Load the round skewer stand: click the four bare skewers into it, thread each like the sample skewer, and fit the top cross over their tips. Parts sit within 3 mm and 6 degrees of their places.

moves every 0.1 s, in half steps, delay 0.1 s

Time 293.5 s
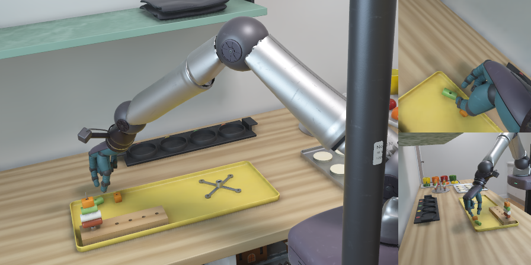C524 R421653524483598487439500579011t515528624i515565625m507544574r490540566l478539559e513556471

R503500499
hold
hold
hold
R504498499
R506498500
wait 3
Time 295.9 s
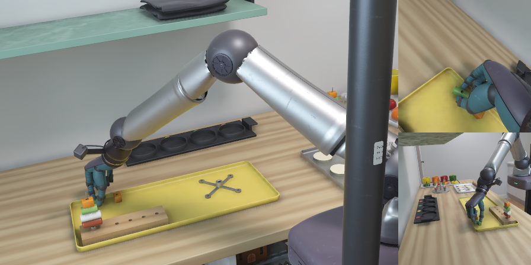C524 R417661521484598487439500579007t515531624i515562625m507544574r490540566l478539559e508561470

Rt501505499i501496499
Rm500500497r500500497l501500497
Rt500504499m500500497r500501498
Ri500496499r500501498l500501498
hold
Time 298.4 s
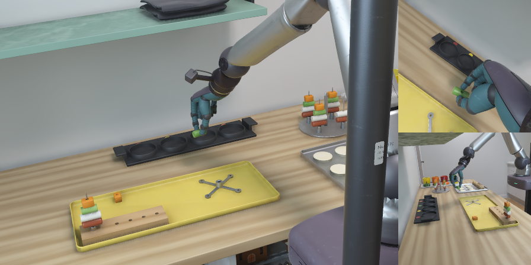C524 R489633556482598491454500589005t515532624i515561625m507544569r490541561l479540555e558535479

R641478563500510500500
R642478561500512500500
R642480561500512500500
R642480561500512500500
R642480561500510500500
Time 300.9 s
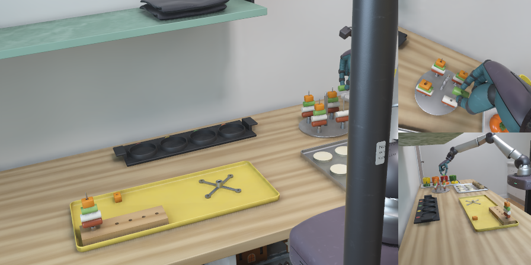C524 R598629604480598496481500598005t515532624i515561625m507544569r490541561l479540555e609557494

hold
hold
R497498497
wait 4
R499508497498500499500
R499518497
R499528497
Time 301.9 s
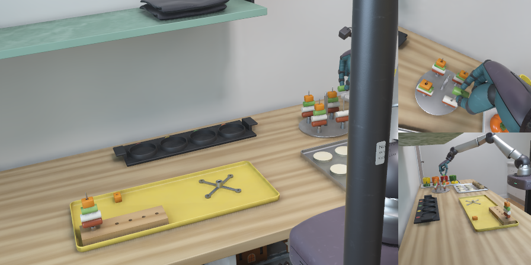C524 R597630604480598495481501598005t515532624i515561625m507544569r490541561l479540555e609557494

R499534497498498499500
R499552497
R499568497
R499572497500500500500
R499560497t500503499i500498499
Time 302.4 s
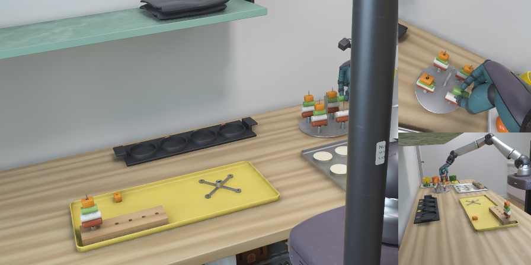C524 R597639604480598494480502598005t515532624i515561625m507544569r490541561l479540555e610560497

R499536497t500501500i500499500
R499518497t500499500i500501500
Rt500497500i500503500
Rt500497500
Ri499503500
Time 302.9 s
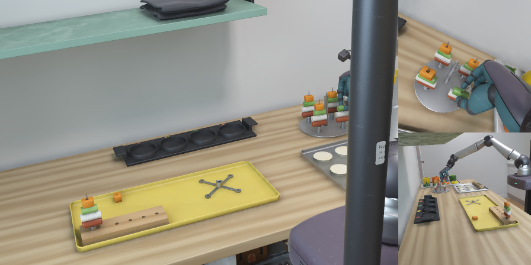C524 R597646604480598494481502598009t515530624i516563625m507544569r490541561l479540555e611563498

Rm500500502r500500502l500500502
Rt500499500m500499503r500499503l500499503
Ri500501500m500499503r500499503
Rm499500502r500500502l500499502
Rm499500502r500500502
Rl500500501
Rm500501502
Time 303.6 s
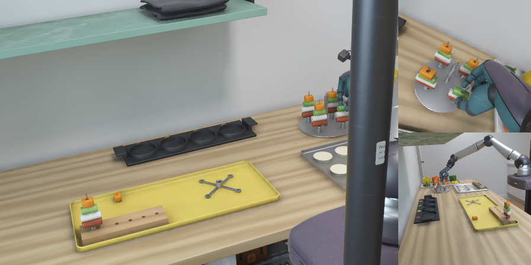C524 R597646604480598494481502598012t515528624i515566625m506543573r490540565l478539559e611563498

R499494497
R499470497
R499440497
R494404494500498500500
R480386489500494500500
R448396474500486500500
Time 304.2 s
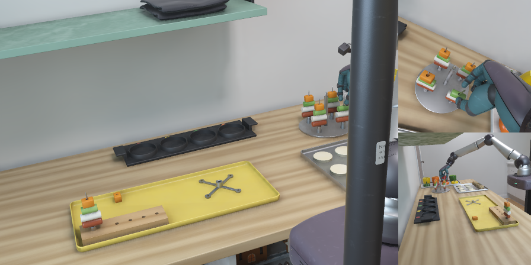C524 R597639604480598494480502598012t515528624i515566625m506544574r490540566l478539559e610560497

R411422459501476498500
R379456446501466498500
R364480439501462498500
R357498436501460498500
R356506434501460498500
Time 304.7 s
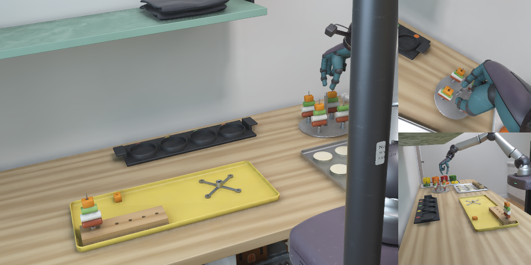C524 R581625597482598492466502594012t515528624i515566625m506544574r490540566l478539559e605551491

R354510433503458499500
R354512433503458499500
R356514434503458499500
R354514433503458499500
R354514433503460499500
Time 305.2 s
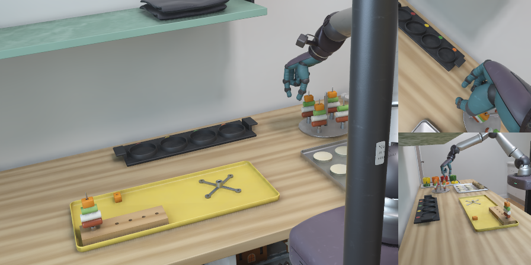C524 R553627585486598489441501581012t515528624i515566625m506544574r490540566l478539559e600547490

R354516431503460499500
R354516431503460499500e464508524
R356516432501458498500
R356516434501458498500
R356516434502458501500
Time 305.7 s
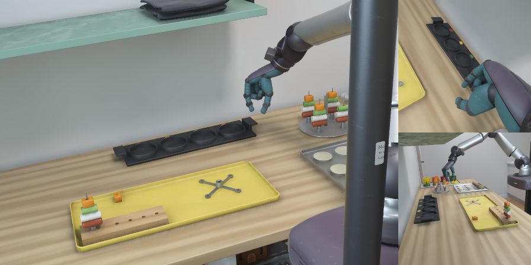C524 R525630573491599487422501562012t515528624i515566625m506544574r490540566l478539559e593547493

R356516434502460501500
R356516434502460501500
R356516434502460501500
R354516433504460501500
R356518434504460501500
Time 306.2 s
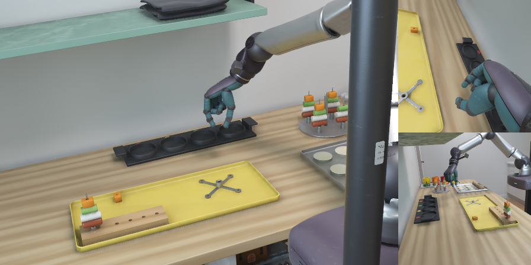C524 R497634560495599486408501539012t515528624i515566625m506544574r490540566l478539559e582550499

R356518432504458499500
R356518432503458499500
R356518432502458501500
R358520432502460501500
R358522432504460501500
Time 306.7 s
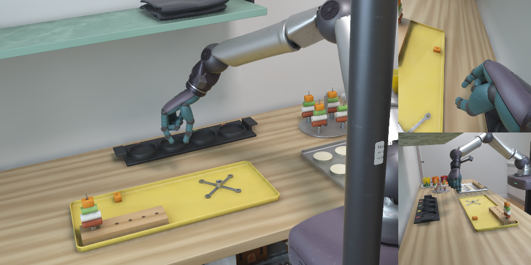C524 R469637548499599487401501512012t515528624i515566625m506544574r490540566l478539559e565558505

R358526432504460501500
R360530433504460501500
R363540436503462503500
R375552440501464503500
R404562454501472503500
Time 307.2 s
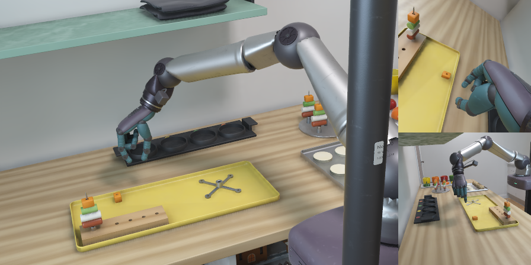C524 R441643536502599489401501485012t515528624i515566625m506544574r490540566l478539559e542571507

R439564469502482501500
R470546483
hold
hold
hold
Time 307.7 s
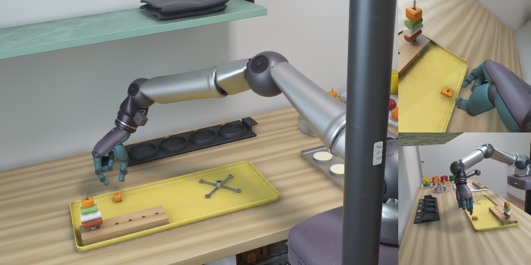C524 R428653530503599490404500472012t515528624i515566625m506544574r490540566l478539559e529583506

hold
R503500499
hold
hold
R504498499
R506498500
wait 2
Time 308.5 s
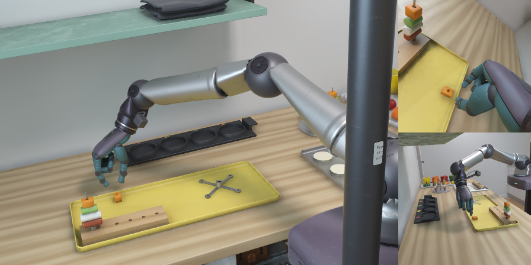C524 R428654530503599490404500472012t515528624i515566625m506544574r490540566l478539559e529584506

hold
hold
R508506482
R511516468499498502500
R512526466
R508532475
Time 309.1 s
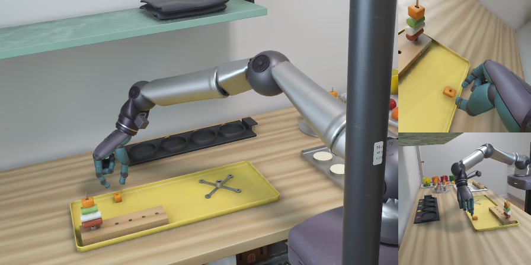C524 R429655529503599490404500472012t515528624i515566625m506544574r490540566l478539559e530582506

R505534485
R504532493
R503522497
hold
hold
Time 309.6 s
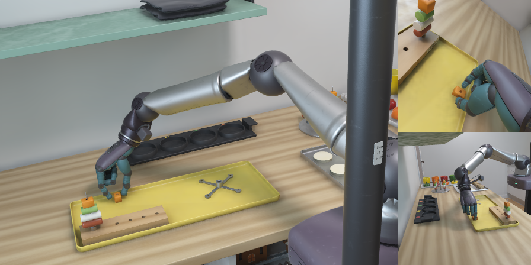C524 R430661526502599490404499472012t515528624i515566625m506544574r490540566l478539559e531584507

Rt500504500i500496500
hold
Rt500504500i500495500
Rt500503500i500496500
Rt500500499i500498500
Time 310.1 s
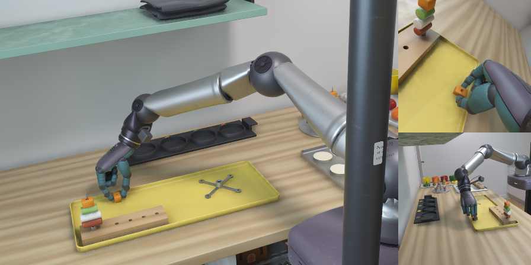C524 R430662526502599490404500472007t515531624i515563625m506544574r490540566l478539559e531584507

Rt500503499i500496499m500500498r500500498l501500499
Rm500500497r500500497l501501498
Rt500505500m500500497l501500497
Rm500500497r500501498l500500498
Ri501496499m500500497r500501498l500500498
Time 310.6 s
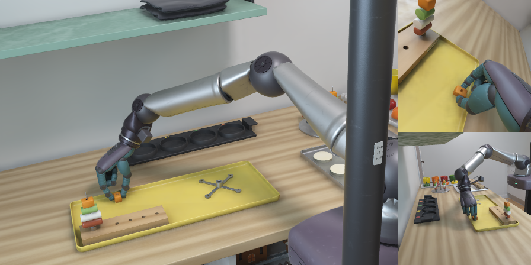C524 R430662526502599490404499472006t515531624i515561626m506544572r490540563l479540557e531584507

hold
hold
R504474499
R510450501500502500500
R533424514500510500500
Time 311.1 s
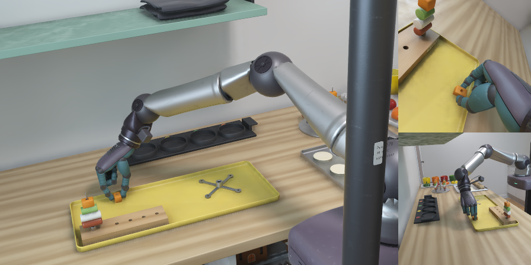C524 R430661526503599490404500472006t515532625i516561626m506544569r490541561l479540555e531584507

R563414526500518500500
R595420543500526500500
R617436553500532500500e610420506
R630450559500536500500
R636460561500538500500
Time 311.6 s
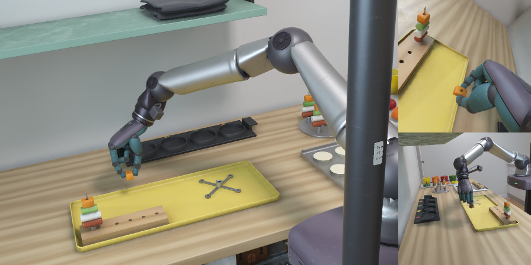C524 R441647531501599490401500483006t515532625i516561626m506544569r490541561l479540555e543570507

R638466560498538499500
R640470561498538499500
R641472563500538500500t501504499i500496499m500500499r499500499
R641472563500540500500
R641472563500540500500
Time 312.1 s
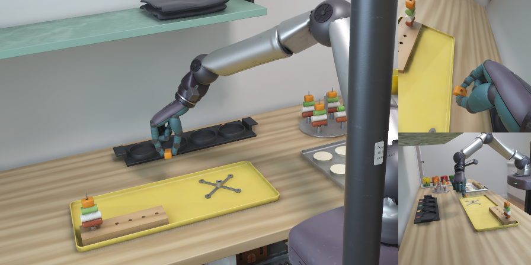C524 R467641543498599489400499508006t515532625i516561626m506544569r490541561l479540555e565557505

R641474563500540500500
R641474563501538498500
R641476563501538498500
R639474562500538500500
R639476562500540500500
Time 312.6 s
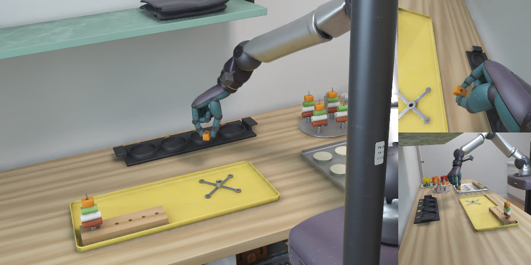C524 R494636555496599491406499534006t515532625i515561626m506544568r490541561l479540555e581549498

R639476562500540500500
R641476563500540500500
R641476563500540500500
R639474562500538500500
R639476562501538498500
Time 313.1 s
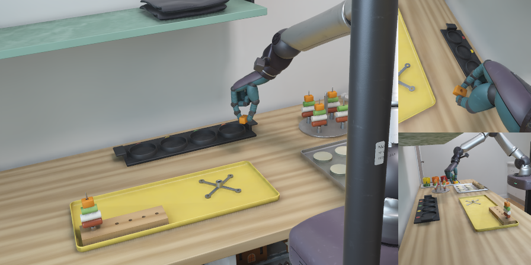C524 R521632568493599492418499558006t515532625i515561626m506544568r490541561l479540555e592544490

R639476562501538498500
R639476562500540500500
R639476562500540500500
R639478562500540500500
R639478562500538500500
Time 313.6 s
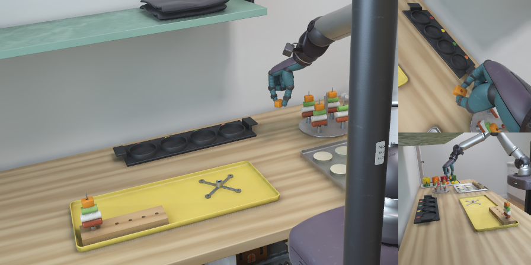C524 R548627580491599494436499577006t515532625i515561626m506544568r490541561l479540555e598543486

R639480562501540498500
R639480562501540498500
R639482562501540498500
R639488562500540500500
R636500561500538500500
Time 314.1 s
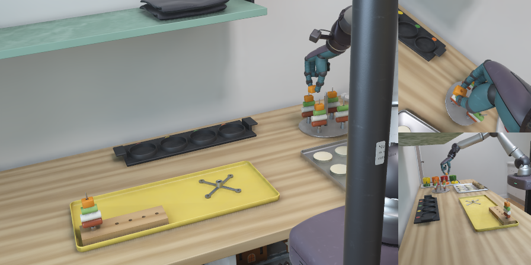C524 R574623593490599496458500591006t515532625i515561626m506544568r490541561l479540555e601545487

R629514557500536500500
R600532543501528498500
R567544527501518498500
R533538514501510498500
hold
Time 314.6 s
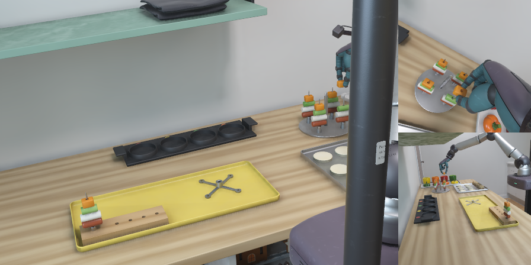C524 R597627603490599498479500598006t515532625i515561626m506544568r490541561l479540555e604552493

hold
hold
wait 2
R499498497502500501500
R497500497
R496506499499500504500
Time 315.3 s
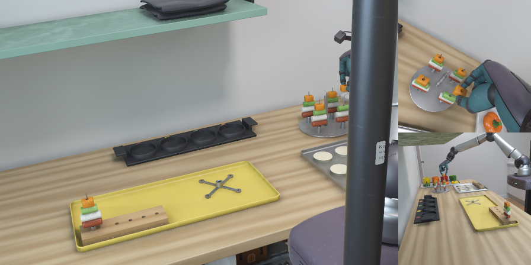C524 R599630604490599498481500598006t515532625i515561626m506544568r490541561l479540555e605553494

R496514501497500503500
R496520499
R496530499
R499542497
R499550497
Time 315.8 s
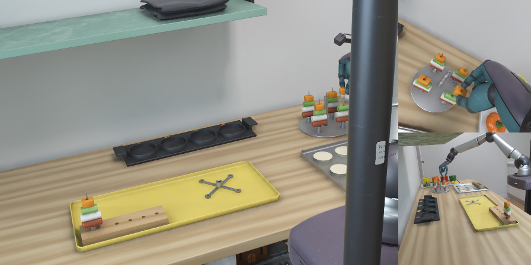C524 R598633604488599497481501598006t515532625i515561626m506544568r490541561l479540555e605555495

R501550498
R499538497t500502499i500498499
R499524497t499500500i500499500
Rt500498500i500502500
Rt500496500i499504500
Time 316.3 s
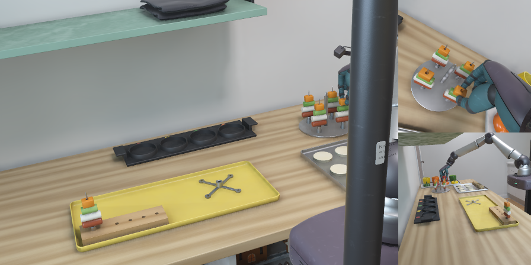C524 R598641604488599497481501598006t515531625i515562626m506544568r490541561l479540555e607558497

Rt501496500i500505500
Rt500497500m500500502r500500501l500500501
Rt500499500i500501500m500499503r500500502l500500502
Rm500499504l500500503
Rm500499503r500500502
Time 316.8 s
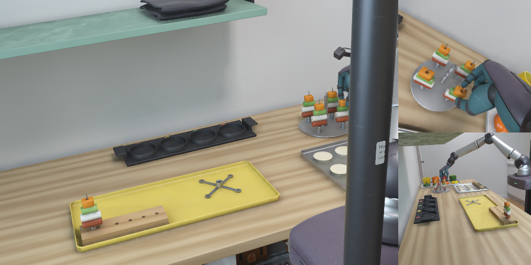C524 R598642604488599497481501598013t515527625i515567626m506544570r490541562l478540556e607558497

Rm500500502r500500502
Rm500501502r500500502l501500501
Rr500500502
Rl501500501
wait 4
R497496497
hold
hold
hold
